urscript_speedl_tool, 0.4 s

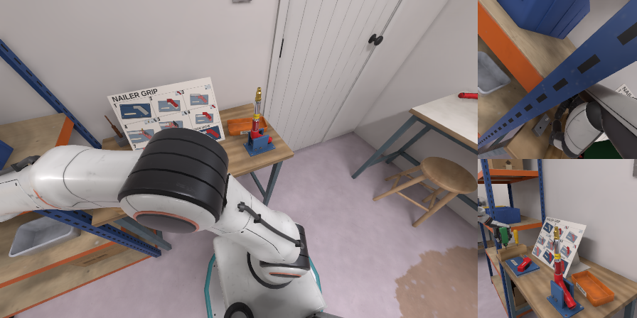R -528 530 270, 10 98 15, -56 -7 83, 0, tips 24 53 155, 27 76 157, 9 62 94, -14 58 84, -31 58 76. Base. Camera 615, 0 78 62, 100 0 0

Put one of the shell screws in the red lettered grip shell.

speedl(in_tool([-0.071, 0.034, -0.213, 0.01, 0.01, -0.09]), a=5)
rq_move(255)
set_thumb([0.000, 0.000, 0.000])
set_index([0.000, 0.000, 0.000])
set_middle([0.000, 0.000, 0.000])
set_ring([0.000, 0.000, 0.000])
set_little([0.000, 0.000, 0.000])
set_base([0.000, 0.000, 0.000])
